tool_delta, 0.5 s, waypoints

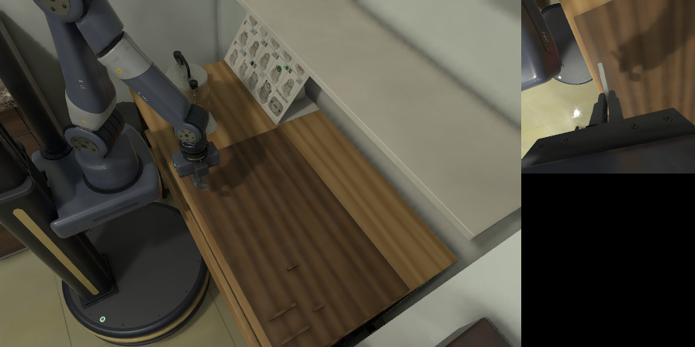R -114 806 561, 1 100 -1, 88 0 47, 6. Base. Camera 907, 5 80 59, 100 -7 0

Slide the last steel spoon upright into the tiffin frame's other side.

R679468474501458502494 B500500500
